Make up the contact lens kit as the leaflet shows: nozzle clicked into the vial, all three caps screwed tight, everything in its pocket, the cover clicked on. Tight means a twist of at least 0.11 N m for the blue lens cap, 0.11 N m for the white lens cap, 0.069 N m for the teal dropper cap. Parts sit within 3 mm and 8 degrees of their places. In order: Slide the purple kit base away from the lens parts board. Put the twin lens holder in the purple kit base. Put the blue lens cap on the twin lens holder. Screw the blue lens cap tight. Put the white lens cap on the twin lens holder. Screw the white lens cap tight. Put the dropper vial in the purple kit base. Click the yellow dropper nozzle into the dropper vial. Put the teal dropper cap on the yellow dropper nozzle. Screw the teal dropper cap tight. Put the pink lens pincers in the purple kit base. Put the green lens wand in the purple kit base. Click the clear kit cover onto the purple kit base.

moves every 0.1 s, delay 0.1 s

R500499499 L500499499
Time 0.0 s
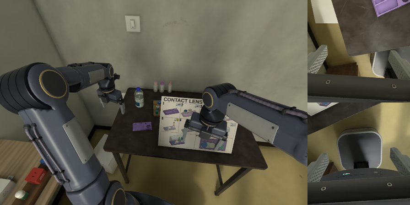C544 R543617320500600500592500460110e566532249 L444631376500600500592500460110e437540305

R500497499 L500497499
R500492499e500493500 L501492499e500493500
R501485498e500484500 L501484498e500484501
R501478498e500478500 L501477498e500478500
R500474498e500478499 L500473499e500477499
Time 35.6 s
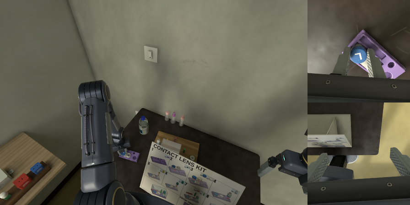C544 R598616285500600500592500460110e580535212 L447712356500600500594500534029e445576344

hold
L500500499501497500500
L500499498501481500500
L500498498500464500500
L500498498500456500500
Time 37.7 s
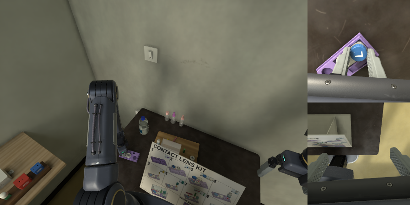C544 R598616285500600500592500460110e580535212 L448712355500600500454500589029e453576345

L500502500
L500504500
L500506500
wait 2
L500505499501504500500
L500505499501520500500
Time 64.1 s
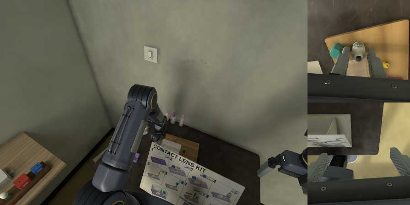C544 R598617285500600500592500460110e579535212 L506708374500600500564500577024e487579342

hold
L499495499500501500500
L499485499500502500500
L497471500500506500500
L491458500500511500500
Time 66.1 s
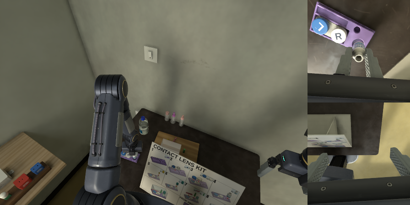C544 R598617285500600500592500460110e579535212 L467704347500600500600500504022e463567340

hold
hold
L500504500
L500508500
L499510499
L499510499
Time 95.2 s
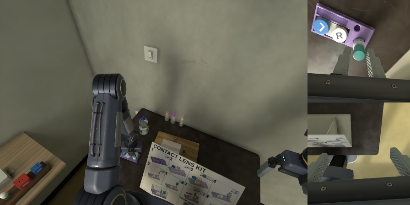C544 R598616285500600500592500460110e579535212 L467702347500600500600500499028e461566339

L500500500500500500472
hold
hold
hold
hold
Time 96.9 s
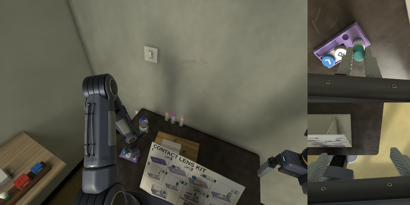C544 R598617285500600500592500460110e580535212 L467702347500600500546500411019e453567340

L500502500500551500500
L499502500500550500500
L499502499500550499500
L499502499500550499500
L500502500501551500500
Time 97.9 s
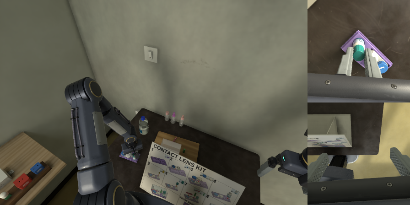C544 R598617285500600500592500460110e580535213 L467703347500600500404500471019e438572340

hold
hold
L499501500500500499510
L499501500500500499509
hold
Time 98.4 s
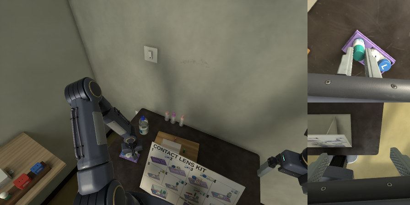C544 R598617285500600500592500460110e579535213 L467703347500600500403500476019e438572340

L500501499500496500500
L500499499500477500500
L500498499500456500500
L500498499500445500500
L500499499500444500500
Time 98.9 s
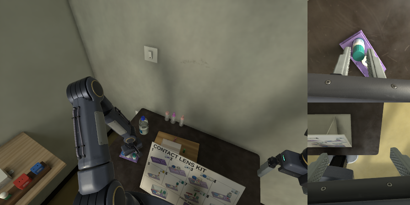C544 R598616285500600500592500460110e580535212 L467703347500600500421500438028e440571340

L500499499500443500500e512496501
L500499499500444500500
L500500499500444500500
L500500499500443500500
L500499500500442500500
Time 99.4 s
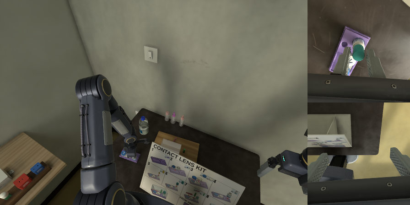C544 R598617285500600500592500460110e580535212 L467703347500600500512500401028e448568340

L500499499500443500500
L500500499500444499500
L500500499500443499500
L499500499499444500500
L500499499499444500500
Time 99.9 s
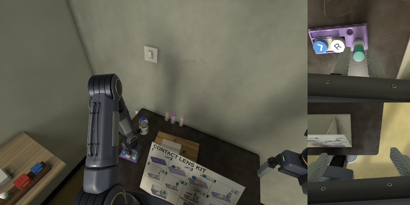C544 R598617285500600500592500460110e579535212 L467703347500600500591500459028e458567340

L500499499500445500500
L500499499500448500500
L500500499500466500500
hold
hold
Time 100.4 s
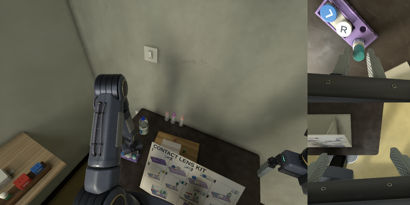C544 R598617285500600500592500460110e579535212 L467703347500600500593500538028e463566340

L500499500500500500500
hold
hold
L500500499500501500472
hold
L499499499
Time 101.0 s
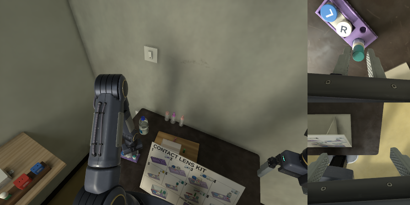C544 R598617285500600500592500460110e579535212 L467703347500600500592500538028e463566340

hold
hold
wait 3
L500500499501501500500
L500501499501507500500
L500502499500517500500
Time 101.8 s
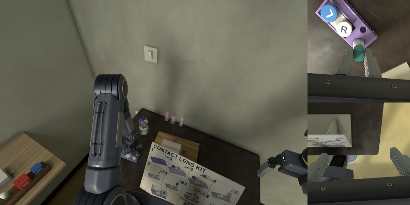C544 R598617285500600500592500460110e580535212 L467703347500600500593500537019e463566340

L499502499500532500500
L499503499500545500500
L499504499500552500500
L499504499500552500500
L500505499500552500500
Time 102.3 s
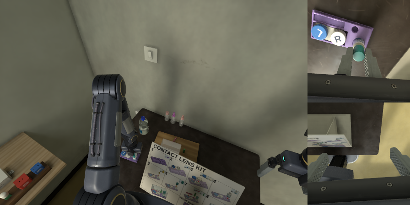C544 R598617285500600500592500460110e579535213 L467703347500600500597500477019e460567340

L500505499500552500500
L499506499500553500500e485508504
L499507500500552500500e483509504
L499507500500545500500e486509504
L499507499500539500500e489509504
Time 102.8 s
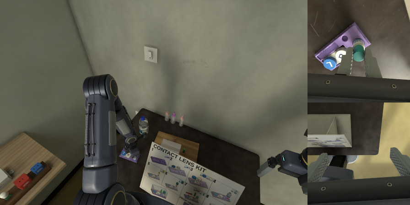C544 R598617285500600500592500460110e579535213 L467703347500600500539500408019e452568341

L499507499500535500500
L499507499500536500500
L499507499500535500500
L499508500500536500500
L499508500499535500500
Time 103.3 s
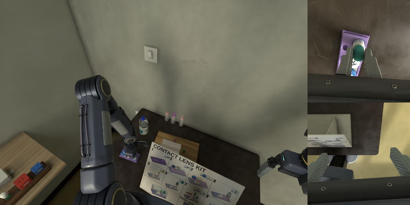C544 R598617285500600500592500460110e579535213 L467703347500600501474501403019e446570341

L499508500499535500500
L499508499500535500500
L499508499500535500500
L499508499500535500500
L499509499500536500500
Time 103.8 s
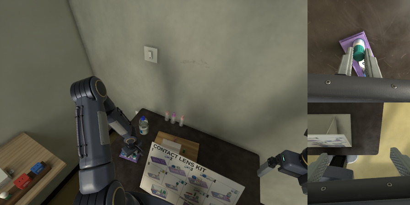C544 R598617285500600500592500460110e579535213 L467703348500600501422500437019e442571341

L499509499500536500500
L499509500499533500500
L499509500499521500500
hold
hold
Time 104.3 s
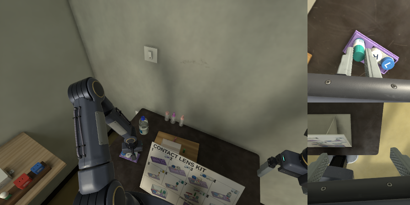C544 R598617285500600500592500460110e579535213 L467704348500600501401500487019e440572341

hold
L499509499500511499500e496509504
L499509499500521499500
L499509499499525500500
L499509499499525500500
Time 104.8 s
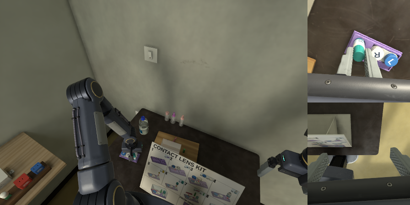C544 R598617285500600500592500460110e579535213 L467704348500600501400500503019e439572341

L499509499499520500500
L500500500500495500500
hold
hold
hold
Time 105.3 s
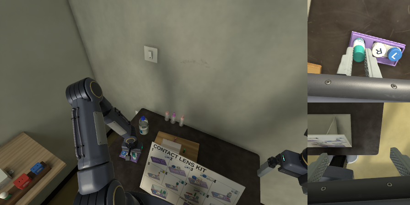C544 R598617285500600500592500460110e580535212 L468704348500600501401500516019e439572340

L499500499
L499500499500500500510
L499500499500500500509
hold
hold
hold
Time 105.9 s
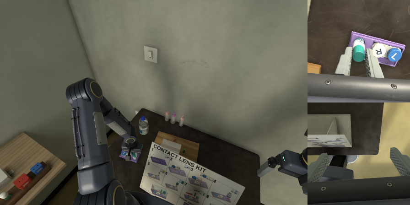C544 R598617285500600500592500460110e580535212 L467704348500600501401500516029e439572340

hold
L500498499
L500489499
L503481503500497500500
L511477517500486500500
L519480531500473500500
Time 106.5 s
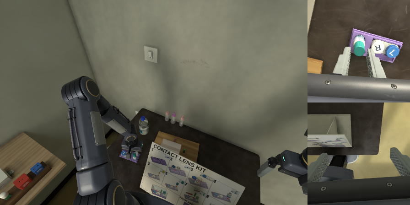C544 R598617285500600500592500460110e580535212 L468699349500600500401500512028e438569338

L526485539500464500500
L531490539500459500500
L535493533500458500500
L539493526500457500500
L541493519501457500500
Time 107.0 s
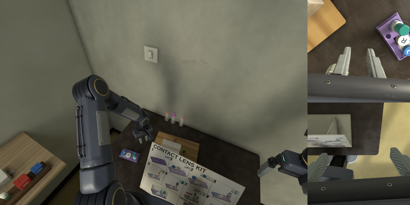C544 R598617285500600500592500460110e580535212 L484692367500600500416500446028e445570340

L542494513501457500500
L543494509500456499500
L542494507500457499500
L544494505500456500500
L544494505500456500500
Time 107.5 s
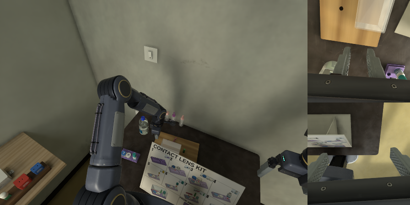C544 R598617285500600500592500460110e579535212 L506689374500600500479500402028e464571342

L545497506501456500500
L545502506501456500500
L542515505500458500500
L535527504500461499500
L522534503500467499500
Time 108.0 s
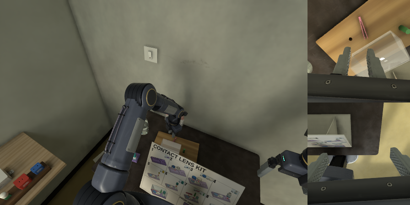C544 R598617285500600500592500460110e579535212 L529693377499600500554500416028e486576341

L510532501501474499500
L502525500501483500500
L499516499500491500500
L499508500
hold
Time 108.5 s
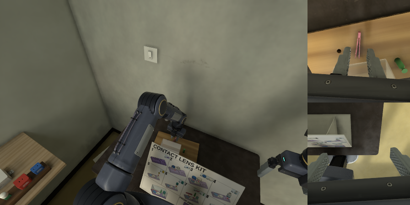C544 R598617285500600500592500460110e579535212 L533706377500600500580500440028e496587341

hold
L499499499501500500492
L499503499
L499508500
L499511500500500499500
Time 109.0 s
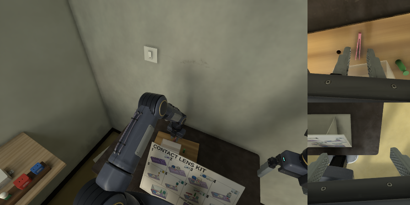C544 R598617285500600500592500460110e579535212 L533707378500600500580501440024e497588342

L500511500
L500510500
L499507500
L499503500
hold
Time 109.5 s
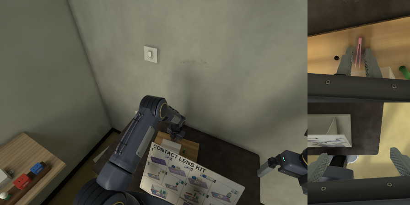C544 R598617285500600500592500460110e579535212 L533712378500600500580500440020e497593343

hold
hold
L499499499500500500486
hold
hold
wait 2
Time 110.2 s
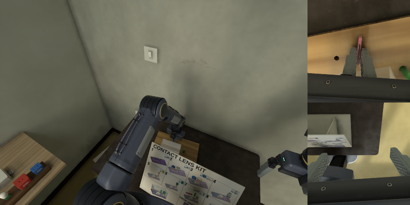C544 R598617285500600500592500460110e579535212 L533712378500600500580500440007e497593343

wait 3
L500499500500498500500
L500498502500495500500
L501498504500491500500
L502499506500487500500
L502500506500485500500
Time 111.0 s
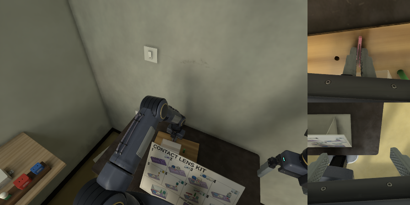C544 R598617285500600500592500460110e579535212 L534712379500600500585500447007e498593342

L502500506500485500500
L501500503500490500500
hold
L500500499500499500500
hold
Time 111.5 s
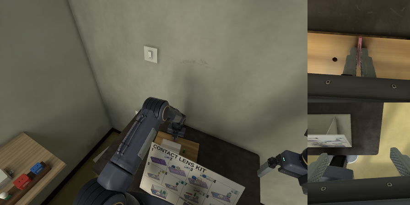C544 R598617285500600500592500460110e579535212 L535712381500600500593500463007e499595342

hold
L499499500500500500540
L499499500500500500540
L499500500500500500540
L499500499500500500540
L499499499500500500540
L500499499500500500540
L500499500500500500528
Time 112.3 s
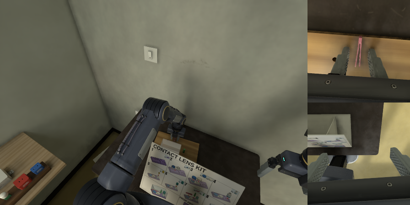C544 R598617285500600500592500460110e579535212 L535712381500600500593500464040e500595342

hold
hold
hold
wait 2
L499499499501506499500
L499499499501516499500e494501504
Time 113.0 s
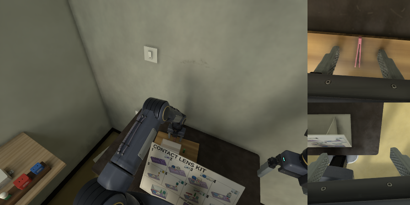C544 R598617285500600500592500460110e579535212 L535712381500600500592500461068e499595342

L499499499500528500500
L499499499500538501500
L500499499500546500500
L500498499500551500500
L499498499500551500500
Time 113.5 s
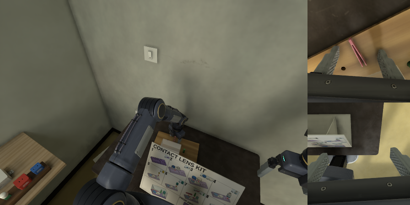C544 R598617285500600500592500460110e579535212 L535712381500600500553500415068e495596344

L500498499500552500500
L500499499500549500500
L500499499500544500500
L500499499500531500500
L500499500500515500500
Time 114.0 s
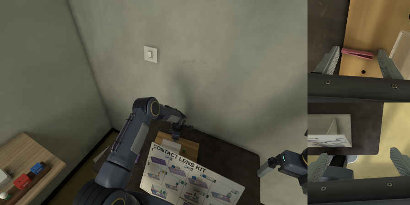C544 R598617285500600500592500460110e579535212 L535712381500600500471500404068e490598347

hold
hold
L499499499501500500500
hold
L499499499500500500500
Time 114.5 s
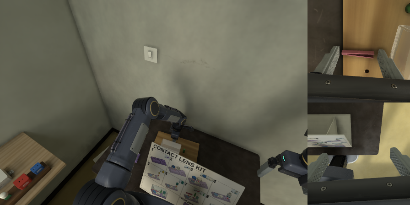C544 R598617285500600500592500460110e579535212 L535712381500600500463500407068e489599347

L499500500500500500481
hold
hold
hold
hold
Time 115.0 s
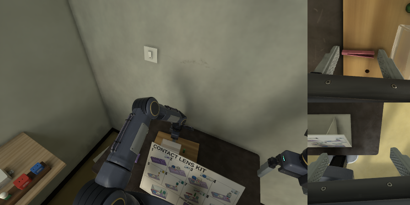C544 R598617285500600500592500460110e579535212 L535712381500600500463500407065e489599347

hold
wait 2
L500493499500499500500
L500484499500497500500
L499470499500492500500
L497457499500486500500
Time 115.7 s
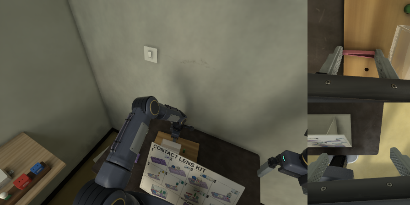C544 R598617285500600500592500460110e579535212 L536709381500600501465500406057e489596347

L491451496500482500500
L479454491499479500500
L466468486499476500500
L455488483499475500500e473471493
L450503481500474500500
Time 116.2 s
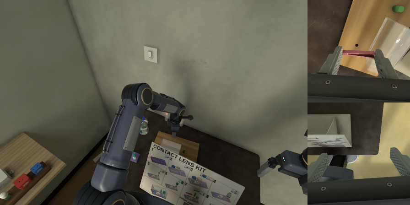C544 R598617285500600500592500460110e579535212 L528688378500600500498500400057e482576342

L448510481500474500500
L448512482500473500500
L447513483500472500500
L447513485500472500500
L447514486499472500500
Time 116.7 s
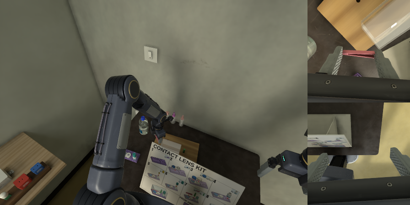C544 R598617285500600500592500460110e579535212 L501692369500600501545501411057e471567339

L447514488499473500500
L447513491500475500500
L447513493500477500500
L445514492500477500500
L451513493500480500500
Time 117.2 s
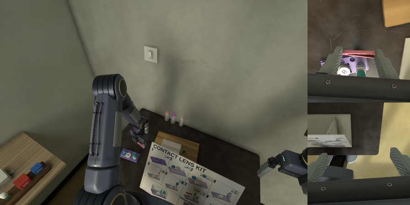C544 R598617285500600500592500460110e579535212 L473700363500600500581500442057e460567340

L459513494501484500500
L468512496500488501500
L480511497500493501500
L491508498500497500500
hold
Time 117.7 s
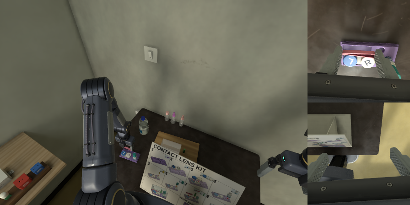C544 R598617285500600500592500460110e580535212 L454707361500600500594500465057e449572342

hold
L500499500
hold
L500502499500499500500
L501505499
L501508499
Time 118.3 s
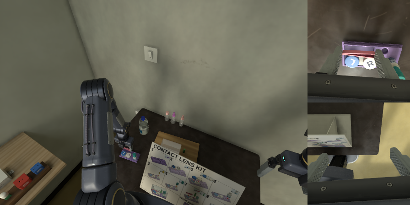C544 R598617285500600500592500460110e580535212 L453708361500600500594500466057e448573343

L500509499501499500500
L500509498
L500507499
L500504499
hold
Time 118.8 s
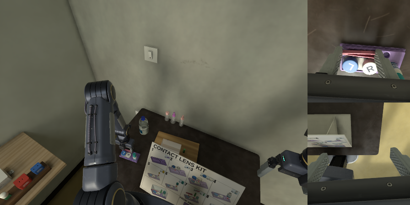C544 R598617285500600500592500460110e580535212 L454712360500600501595500467057e449577345

hold
L500501499500500500510
L500501499500500500508
hold
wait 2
L499499500
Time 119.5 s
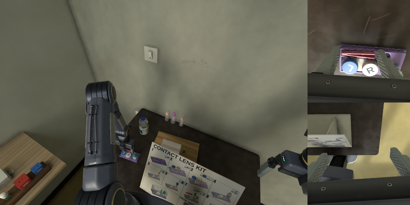C544 R598617285500600500592500460110e580535212 L454713360500600500595500467065e450578345

L501494500500499500500
L504485501500498500500
L516479506500495500500
L531477512500490500500
L545480517500485500500
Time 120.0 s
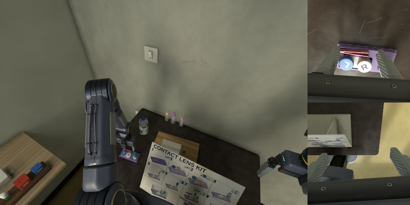C544 R598617285500600500592500460110e580535212 L458707362500600500596500473065e451574343

L550484519500483500500
L551488520500482500500
L551488520500480500500
L551488520500479499500
L551488520500479499500
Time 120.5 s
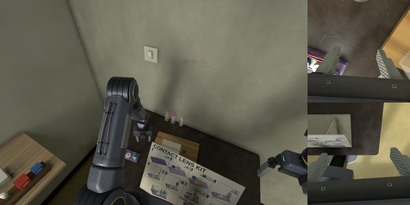C544 R598617285500600500592500460110e579535212 L484700373500600500600500505065e471570341

L550489519500479500500
L552488519500478500500
L552488515501477500500
L552488508501478500500
L553488497500478500500
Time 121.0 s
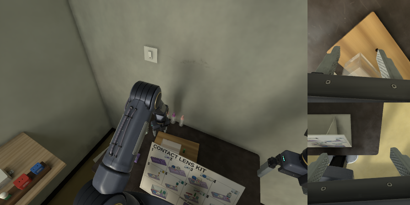C544 R598617285500600500592500460110e579535212 L511694382500600500590500544065e491573337

L549488485500478499500
L545489473500479499500
L541490465501480500500
L538496460500481500500
L536503460500482500500
